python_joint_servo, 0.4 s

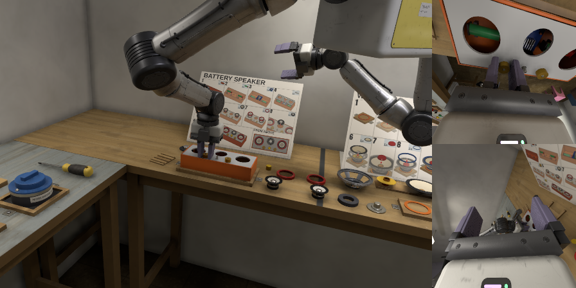R joints -8 11 -23 137 12 -47 -124, 410 -71 362, 83 52 -21, 12 -54 -83, 94. L joints 45 42 -90 97 51 -66 -163, 404 210 75, 0 0 -100, -73 -68 0, 22. Torso joints 550. Base. Camera -474 742 519, 78 -50 -37, -52 -85 7
right.servo_j([-0.145, 0.195, -0.398, 2.393, 0.209, -0.820, -2.172])
right.gripper.move(0.094)
left.servo_j([0.789, 0.728, -1.571, 1.691, 0.885, -1.153, -2.848])
left.gripper.move(0.022)
torso.move(0.550)
base.move(0.000, 0.000, 0.000)

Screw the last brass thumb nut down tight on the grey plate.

left.servo_j([0.797, 0.728, -1.582, 1.691, 0.888, -1.147, -2.892])
left.gripper.move(0.013)
